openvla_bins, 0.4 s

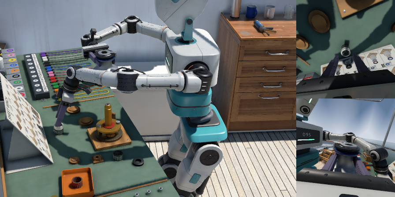R -198 -172 1919, 46 47 -76, -89 21 -41, 58. L -421 99 1905, -38 83 41, 16 49 -86, 58. Base. Camera 1116, 2 -87 -50

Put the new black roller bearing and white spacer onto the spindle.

128 128 128 128 128 128 96 128 133 131 128 128 128 115 128 128 128
